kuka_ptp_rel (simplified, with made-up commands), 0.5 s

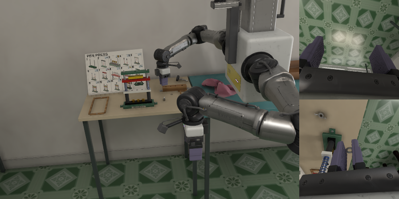R joints 58 79 -72 121 -102 82 22, 388 -407 931, 0 0 -100, -34 94 0, 14. L joints 66 90 -62 130 92 -93 41, 340 420 1049, 0 0 -100, 0 -100 0, 94. Torso joints 344. Base. Camera 457 1200 1628, 1 -89 -45, -100 2 -8

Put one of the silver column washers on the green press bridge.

R: PTP_REL {A1 11.56, A2 -4.85, A3 4.39, A4 -8.98, A5 7.47, A6 12.75, A7 -9.23}
R: GRIP(0.0)
L: PTP_REL {A1 0.06, A2 -0.02, A3 0.05, A4 -0.03, A5 0.05, A6 -0.08, A7 -0.01}
